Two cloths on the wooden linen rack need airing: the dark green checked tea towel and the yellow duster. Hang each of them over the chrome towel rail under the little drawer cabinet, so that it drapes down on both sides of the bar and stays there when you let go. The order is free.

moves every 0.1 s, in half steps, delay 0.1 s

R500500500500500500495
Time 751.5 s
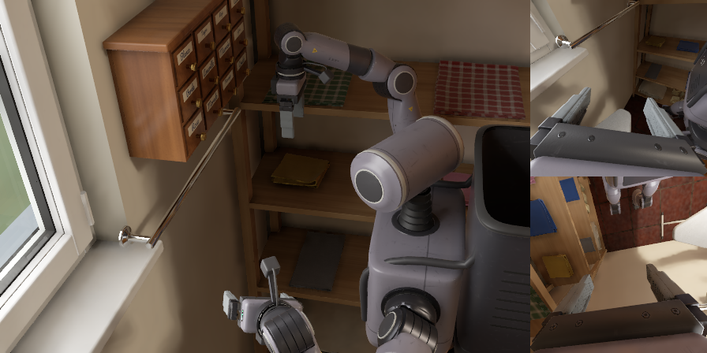C534 R507680573499600500474500404094e568661586 L483701450472548583595527516094e527736381

R490526496500510500500e496504512
R472566490497526499489e489510532
R462590485497534499500e479518543
R458594482497536499495e469524545
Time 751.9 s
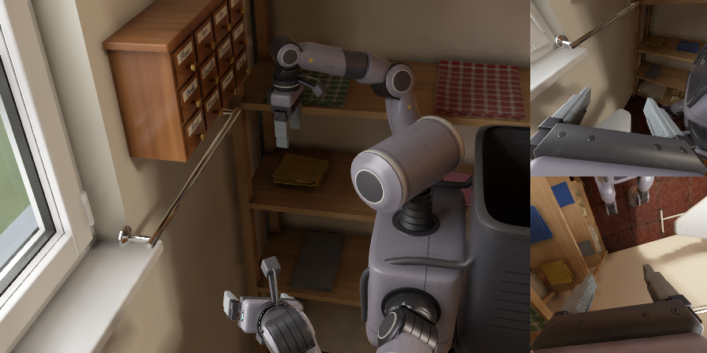C534 R503690572499600499462499408083e567662589 L483701450472548583595527516094e527736381

R460594482497538499500e463528541
R460594482496538500494e457532539
R459594484496538500500e453538538
R459594484497538499495e453538528
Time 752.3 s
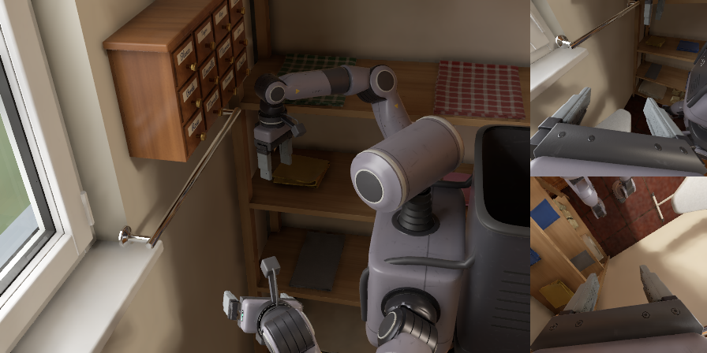C534 R493710567500600497437497422073e559668598 L483701450472548583595527516094e527736381

R460594482498536501500e458532513
R460592482498536501495e460528503
R459592484496538500500e459528499
R459594484496538500494e454536504
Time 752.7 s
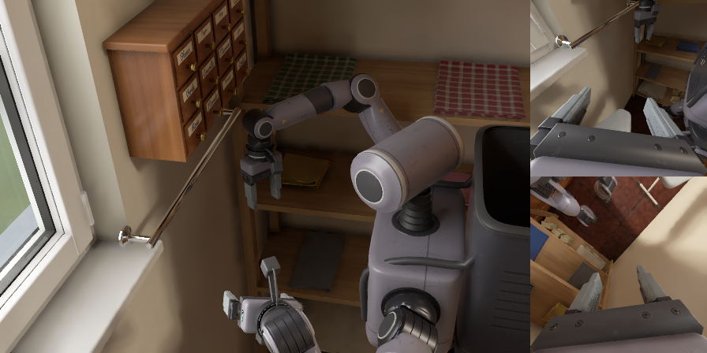C534 R484731564499600495418496443063e549676602 L483701450472548583595527516094e528736381

R459594484498538501500e453542502
R458592482498536501495e455538490
R458592482497536499500e453544491
R459592484496538500500e451550492
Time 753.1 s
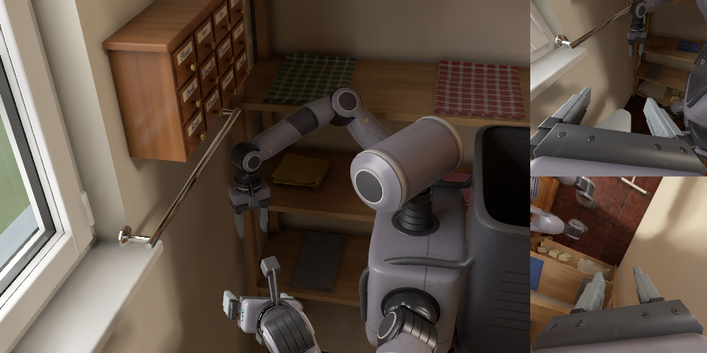C534 R476749560498600493406496466052e538684600 L483701450472549583595527516094e528736381

R469568489496528502500e468534491
R487530494e487514494
R499504498501502502500
hold
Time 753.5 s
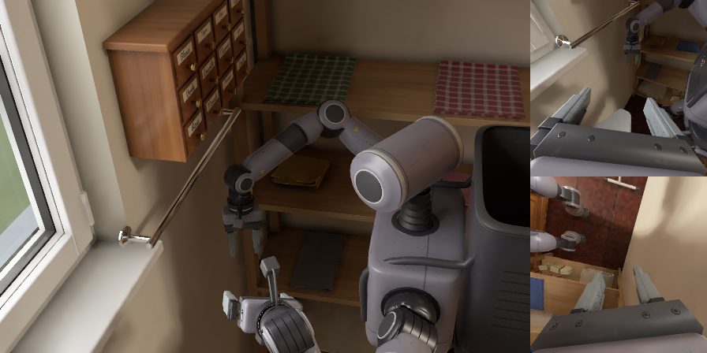C534 R470764558497600492401496485052e531691599 L483701450472549583595527516094e527736381

hold
Re497510510
R500498500e493530525
R499500498e489544531
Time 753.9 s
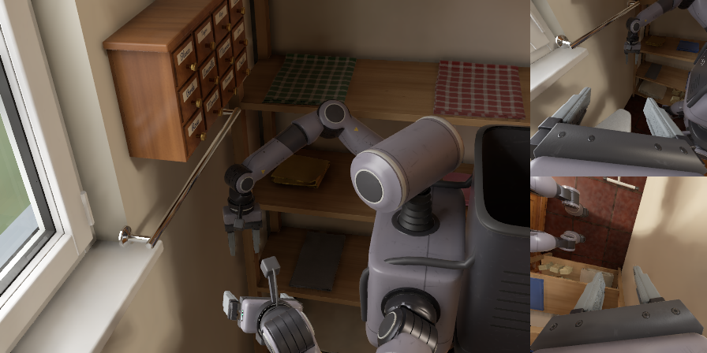C534 R470763558496600492401495485052e531692600 L483701450472548583595527516094e527736381

Re488548529
R499500498500498500500e489548526
Re487550522
R500500500e489552520
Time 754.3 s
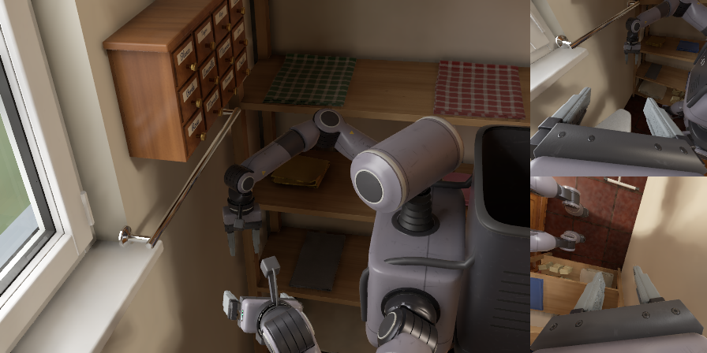C534 R470763557496600492401495484052e529702606 L483701450472548583595527516094e528736381

Re489554515
R501500497e489554511
Re487554505
Re491548504
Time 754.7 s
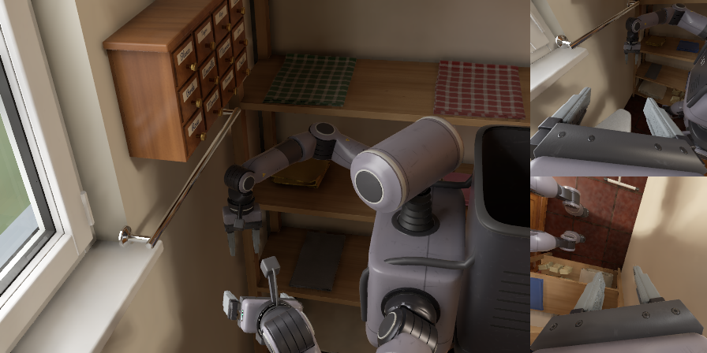C534 R470763558497600492401495485052e526714609 L483701450472548583595527516094e528736381

hold
R500500500
hold
hold
R503532529493514505500
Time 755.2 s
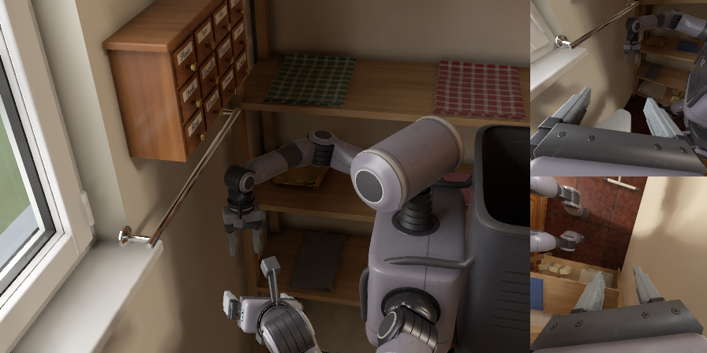C534 R470763558497600492401495485052e525720610 L483701450472548583595527516094e527736381

R509564559487528510500
R514570576485534510500
R515558574487534510500
R516548571486534508500
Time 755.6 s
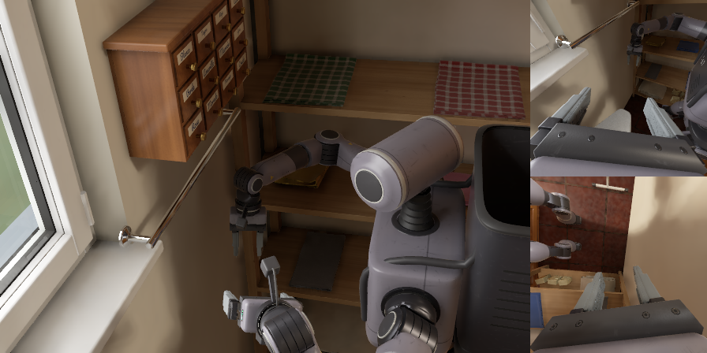C534 R471774569489598486401489503052e533727622 L483701450472549583595527516094e527736381

R517540575488536507500
R518530577490536506500
R519524574490536506500
R521518573491536506500
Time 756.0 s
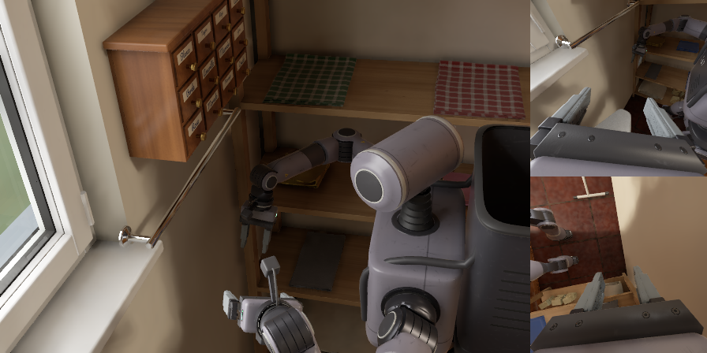C534 R474782583480596481405485527052e547733634 L483701450472548583595527516094e527736381

R524512575491536506500
R524506575491536506500
R523500573493536505500
R525496572494538502500
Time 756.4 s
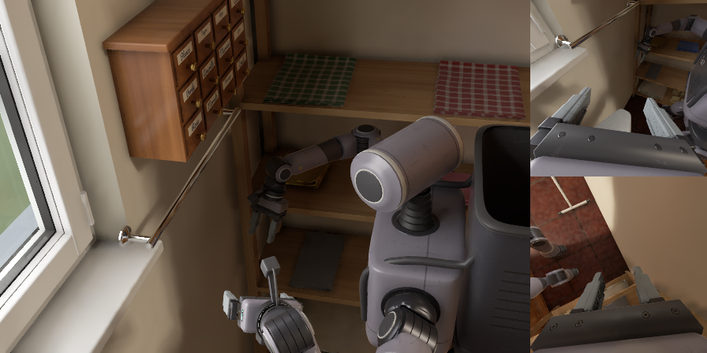C534 R480786602469593482419484556052e562735642 L483701450472548583595527516094e527736381

R525492572494538502500
R525488572493538503500
R527486571492538501500
R529484570494536500500
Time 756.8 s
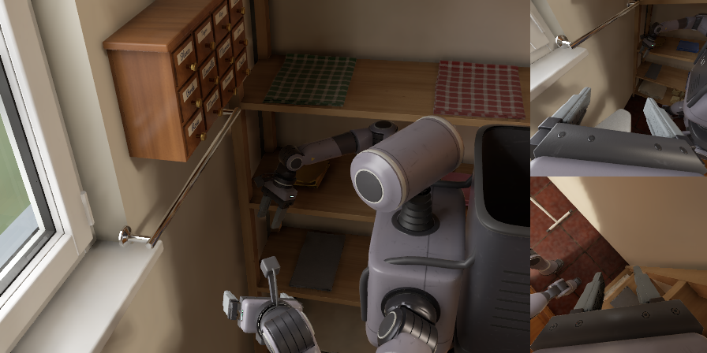C534 R484784616463592487436485575052e575735645 L483701450472548583595527516094e527736381

R529480570496536500500
R529478570496538500500
R529478570496538502500
R529478572496538502500
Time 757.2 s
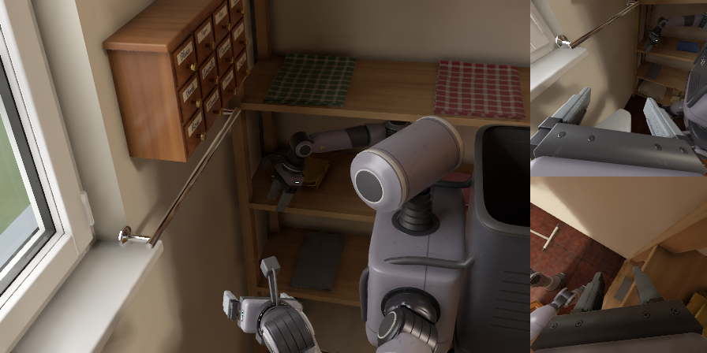C534 R492780634459591494463489592052e585733646 L483701450472548583595527516094e527736381

R530478574494538500500
R531478576494538500500
R530480580496538500500
R534482583496536500500
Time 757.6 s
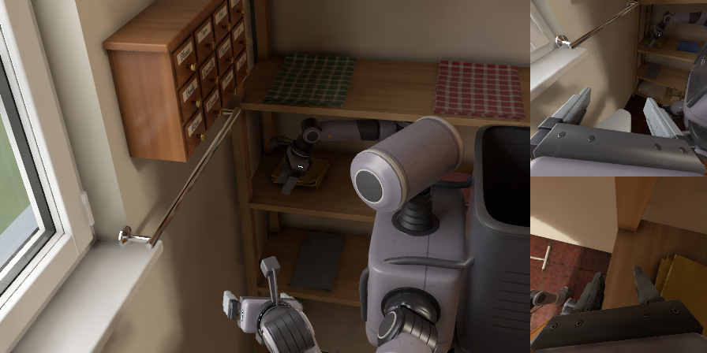C534 R498775650457590502492493599052e593732646 L483701450472548583595527516094e527736381

R535484587496536502500
R538486595496538502500
R539492601496536500500
R537504602496528500500
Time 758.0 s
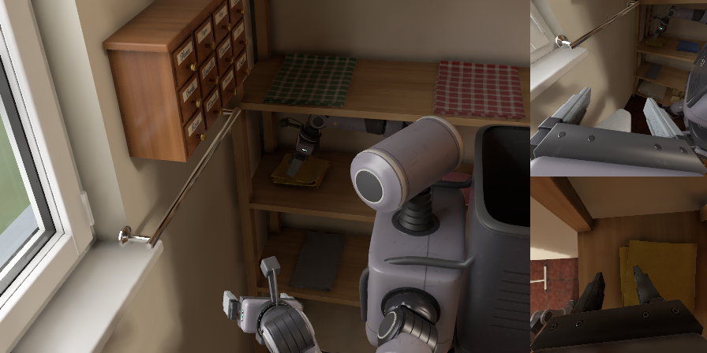C534 R506771670459590511520497598052e598731645 L483701450472548583595527516094e527736381

R532514595498522501500
R520512559
R506506519500504500500
hold
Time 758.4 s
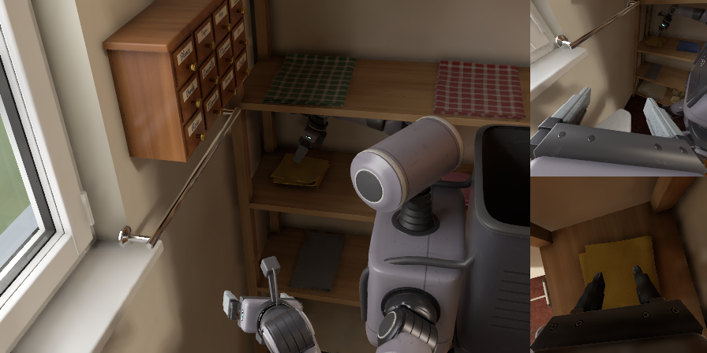C534 R513773689461591515536500593052e597732645 L483701450472548583595527516094e527736381

hold
R496516510502502499500
R491530521
R492534516500502500500
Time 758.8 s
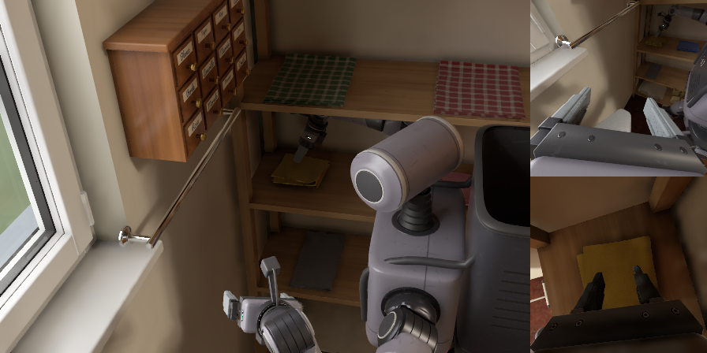C534 R513773689461591515537500593052e596732646 L483701450472548583595527516094e527736381

R496530506
R499516503
R500504500
hold
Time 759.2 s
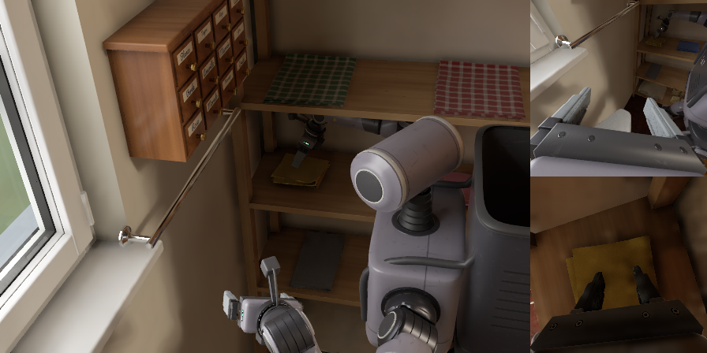C534 R512780692461591516538500593052e594733646 L483701450472548583595527516094e527736381

hold
hold
R500504500
R500508500
R500508500
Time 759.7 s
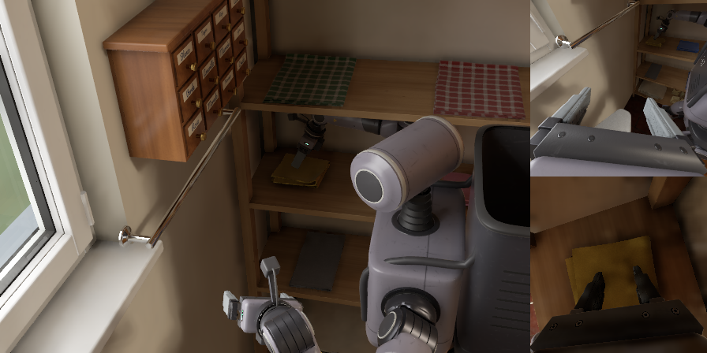C534 R512781692461591516538500593052e595733646 L483701450472548583595527516094e527736381

R500508500
R500508500
R500506500501500502494
R500506500
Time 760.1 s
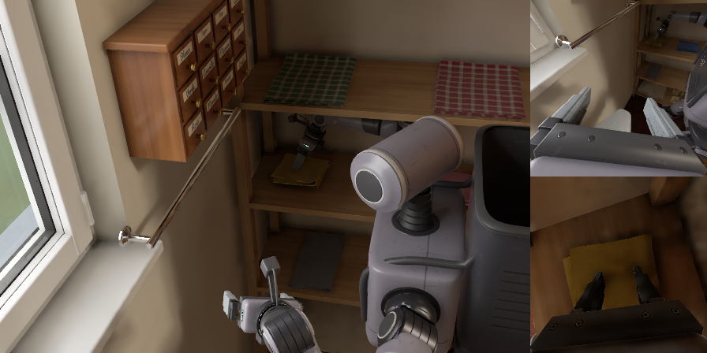C534 R512783692461591516538500593052e595733646 L483701450472548583595527516094e527736381

R501508502500500500500
R500508500
R500508500
R500506500
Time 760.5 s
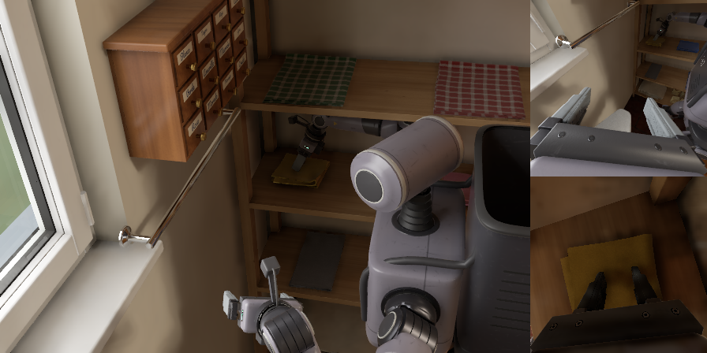C534 R511784692461591516538500593046e595733646 L483701450472548583595527516094e527736381

R500506500500500500494
R500506500
R500506500
R500506500
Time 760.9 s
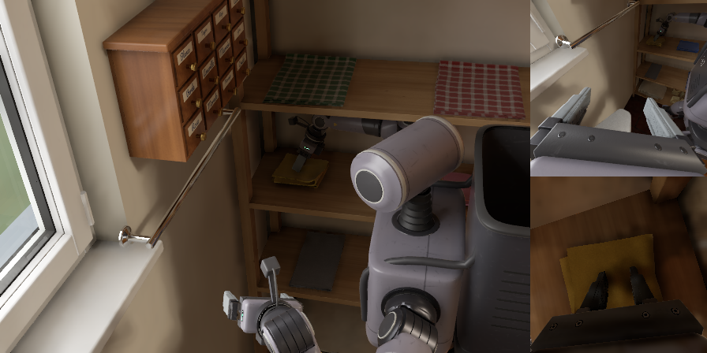C534 R512785692461590516538500593040e595733646 L483701450472548583595527516094e527736381

R500506500500500500494
R500506500
hold
R500508500499500498500
R500508500499500498493
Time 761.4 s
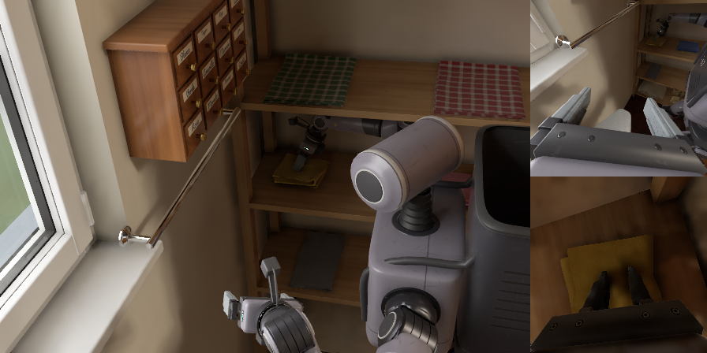C534 R511785692460590517538499593034e595734646 L483701449472548583595527516094e527736381

hold
R501508502500500500494
hold
R502508499499500498493
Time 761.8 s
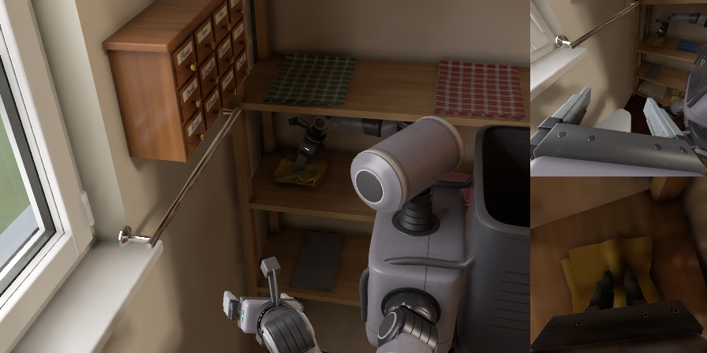C534 R511785692460590517538499593023e595734646 L483701449472548583595527516094e527736381

hold
R501508502499500498491
R501508502499500498491
R500510500499500498493
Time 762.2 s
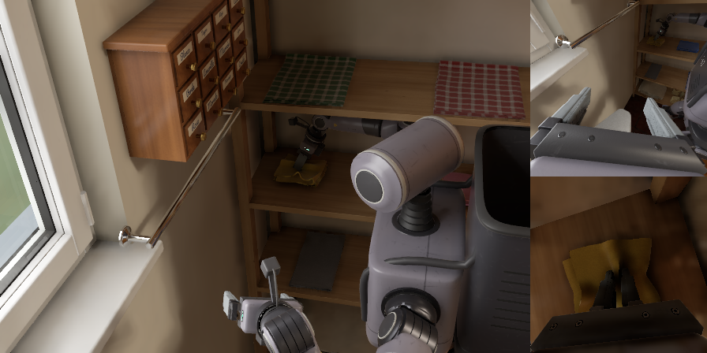C534 R511785692460590517538499593015e595734646 L483701449472548583595527516094e527736381

R500508500499500498493
R500508500500500500493
hold
hold
R501510502499500498493
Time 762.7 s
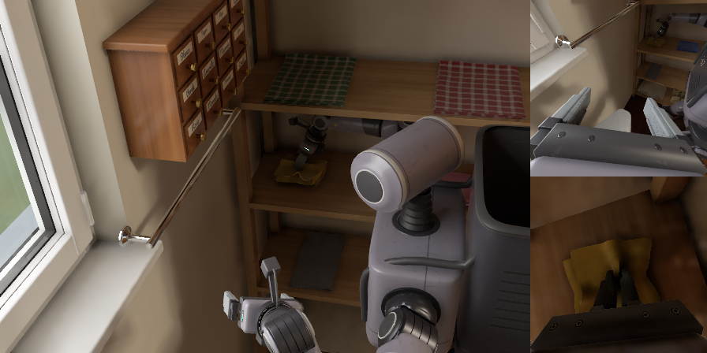C534 R511785692460590517538500593014e595734646 L483701449472548583595527516094e527736381

R501510502499500498493
R500508500499500498493
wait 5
R494462491
R487426477
R473430450503496501500
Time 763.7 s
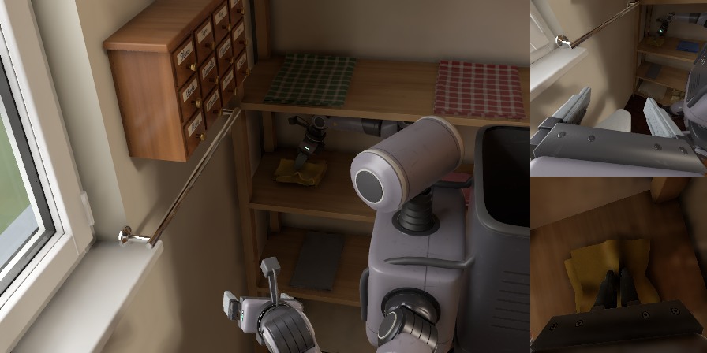C534 R511782691461590516538500593012e595733646 L483701450472548583595527516094e527736381

R463456424507492501500
R466482417514486503500
R478502418520478507500
R487510425523474508500
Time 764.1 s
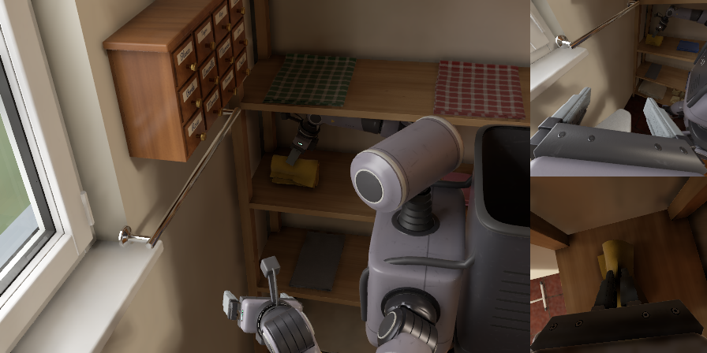C534 R504771677459589520533494594012e596732646 L483701450472549583595527516094e527736381

R490512433525472507500
R489512435524472505500
R484508435524472505500
R480502430525474503500
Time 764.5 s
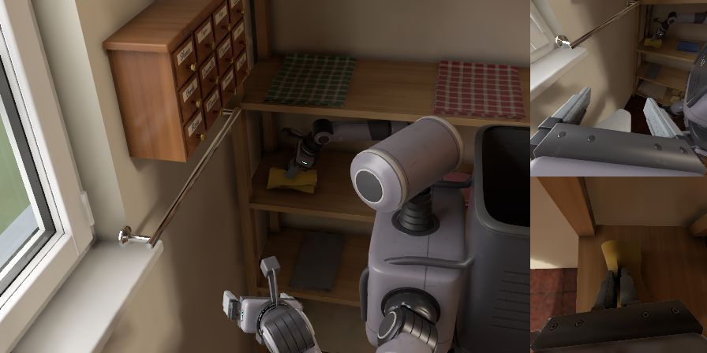C534 R502773663450583526517479596012e602732645 L483701450472549583595527516094e527736381

R474498426527474502500
R468492422528474500500
R463488418528474500500
R457482416529476497500
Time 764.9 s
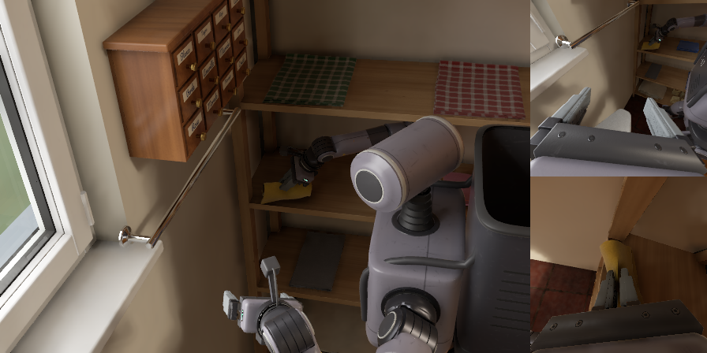C534 R496773645442575532496458591012e598733645 L483701450472548583595527516094e527736381

R455480415529476497500e419510503
R452476414531476496500e411504499
R451476412531478496500e396504488
R449474411530478494500e394506483
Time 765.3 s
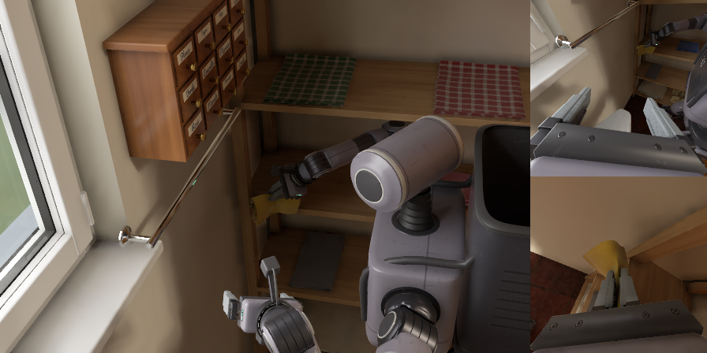C534 R488770629438570536482442580011e581735646 L483701450472549583595527516094e527736381

R449472413530478494500e391498471
R449470413528478495500
R449468413528480495500
R451466412527480498500
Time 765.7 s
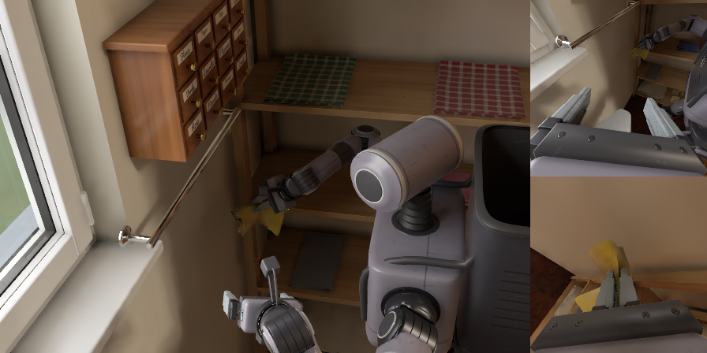C534 R475763606434562541466426558011e557735639 L483701450472549583595527516094e527736381

R453460411526478500500
R460456411526476500500
R464450411524476501500
R470446411521476504500e447458444
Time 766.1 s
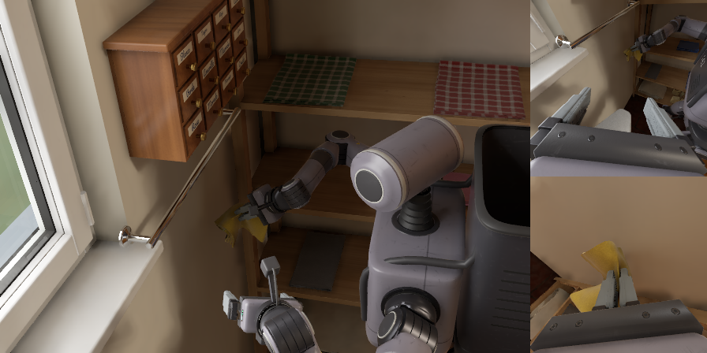C534 R465754587428555542458417536010e538731627 L483701450472549583595527516094e527736381

R477442410517474506500e462434449
R484434412515472509500e473436455
R491428415512472513500
R500424420508472514500
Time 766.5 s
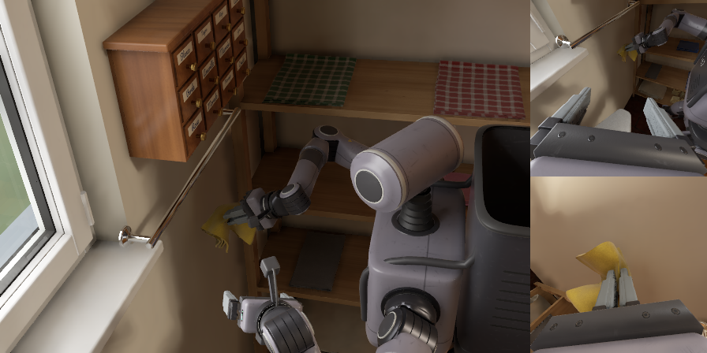C534 R460741567418546535457411516010e529719615 L483701450472548583595527516094e527736381

R510420423504472516500
R520414427501472519500
R525412434497472520500
R526410437496472521500
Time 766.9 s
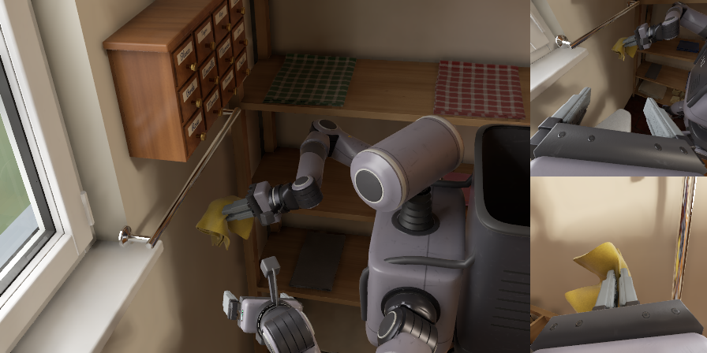C534 R462723549408534518466406505010e527711610 L483701450472548583595527516094e527736381

R526410437496472521500
R521408440496472523500
R512406445498472527500
R490410459499476529500
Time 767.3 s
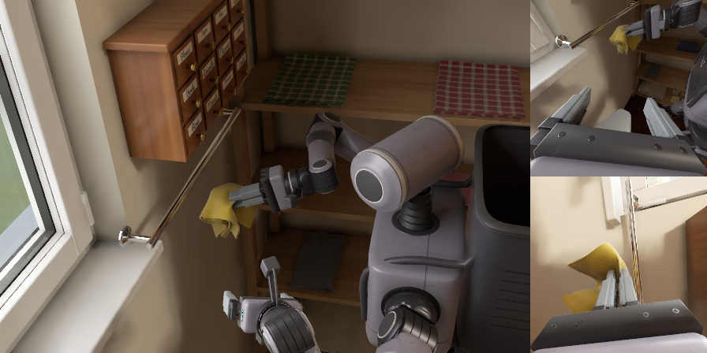C534 R468703536402519497481402502010e529705608 L483701450472548583595527516094e527736381

R472420473500480528495
R478452487501488519500
R493484499
R500498500
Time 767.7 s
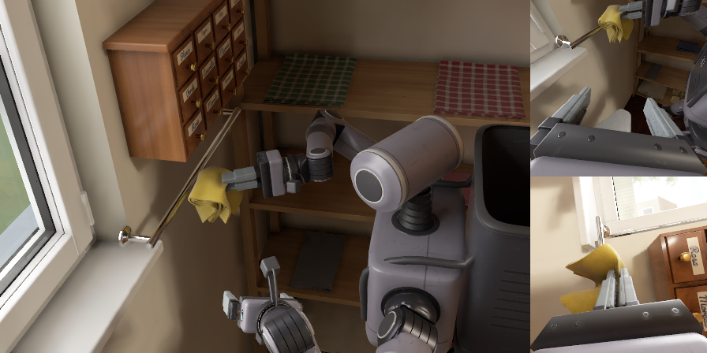C534 R465687529402502483498400500009e529703608 L483701450472548583595527516094e527736381

hold
hold
hold
hold
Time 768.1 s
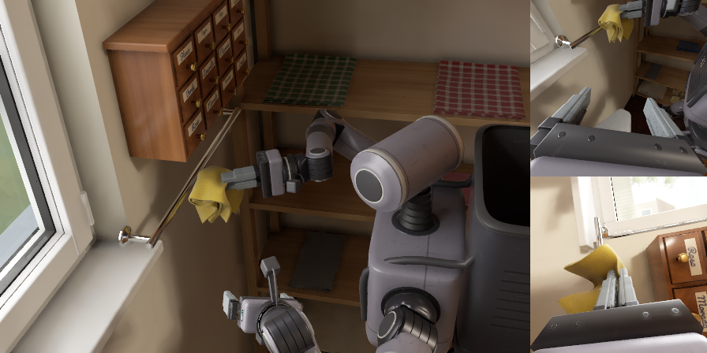C534 R465687529402501483499400500009e529703608 L483701450472548583595527516094e527736381

hold
hold
hold
hold
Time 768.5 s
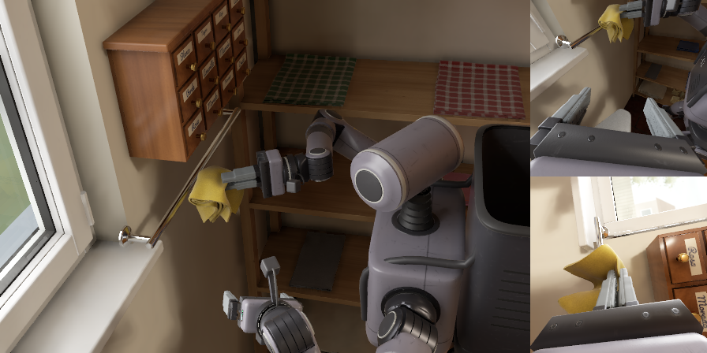C534 R465687529402501483499400500009e529703608 L483701450472548583595527516094e527736381

hold
hold
hold
hold
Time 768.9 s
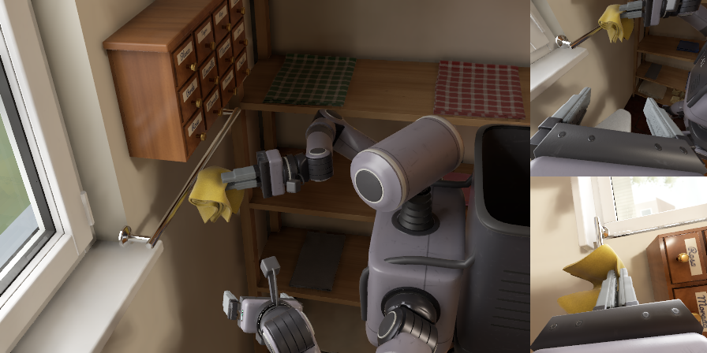C534 R465687529402501483499400500009e529703608 L483701450472548583595527516094e527736381

hold
hold
hold
hold
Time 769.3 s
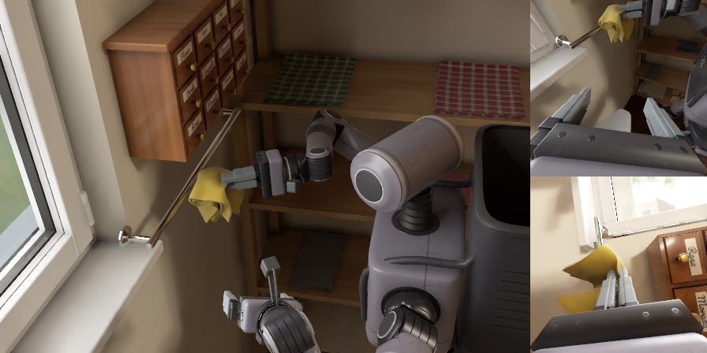C534 R465687529402501483499400500009e529703608 L483701450472548583595527516094e527736381

hold
hold
hold
hold
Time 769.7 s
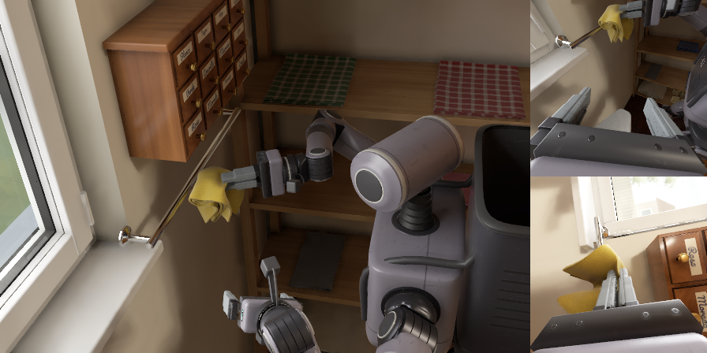C534 R465687529402501483499400500009e529703608 L483701450472548583595527516094e527736381

hold
hold
R475496508501500502500
R450492514
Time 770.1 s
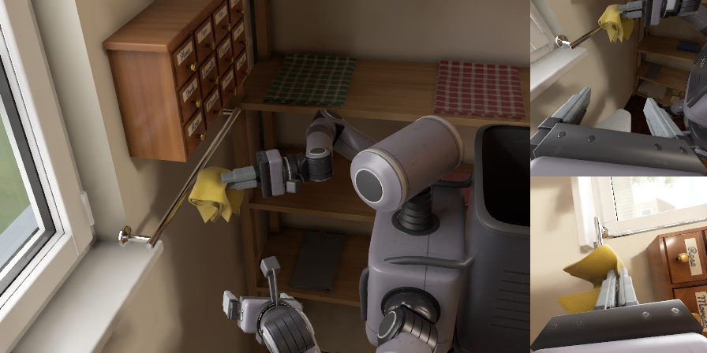C534 R465687529402501483499400500009e529703608 L483701450472548583595527516094e527736381

R438492517499500503500
R441492515e497504497
R446492515
R450494516499502498500
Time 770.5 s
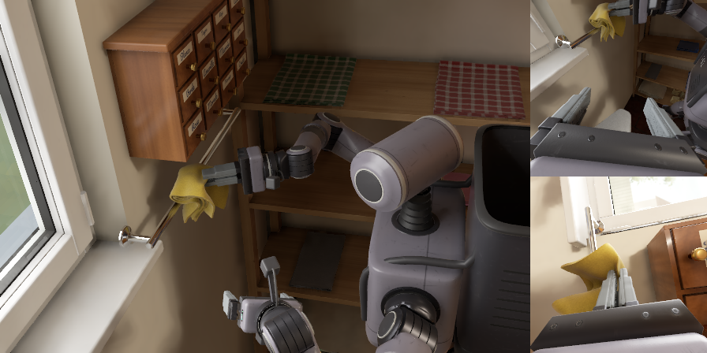C534 R453685532401500483500400500009e528705608 L483701450472548583595527516094e527736381

R460502512497502486500
R473510507493500477500
R484514504491500473500
R489518505491500473500
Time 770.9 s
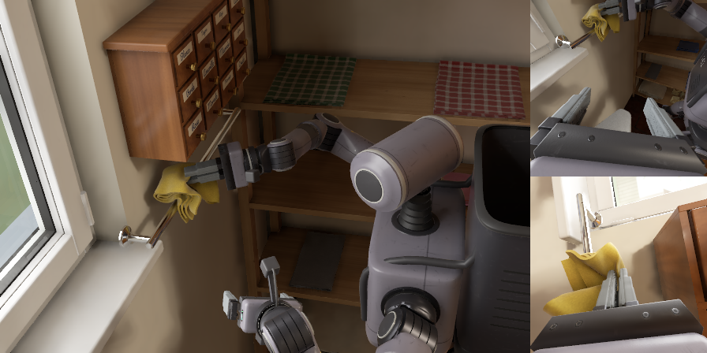C534 R444686535402509484490401503009e527704605 L483701450472548583595527516094e527736381

R494524502492500475500
R498526501495500476500
R500518500496500484500
hold
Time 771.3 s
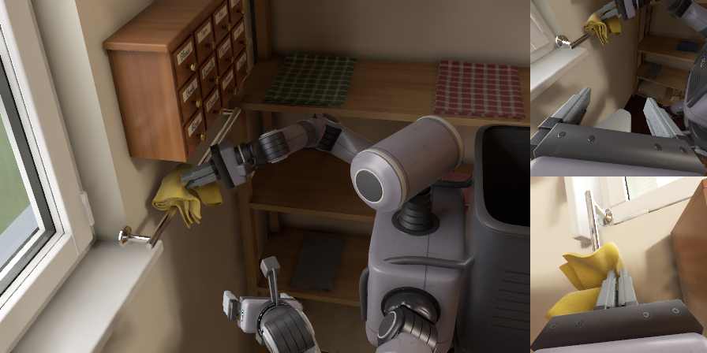C534 R442690535405525482473404508008e526703603 L483701450472548583595527516094e527736381

hold
R500502500
hold
hold
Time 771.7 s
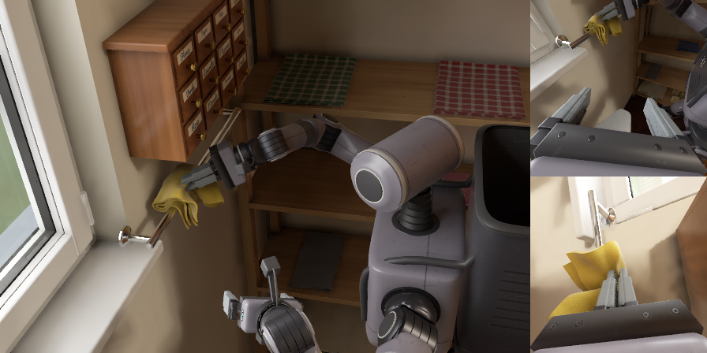C534 R442691535406529482469405509008e526703603 L483701450472548583595527516094e527736381

hold
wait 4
R498500501502500499510
R498498501502500499525
hold
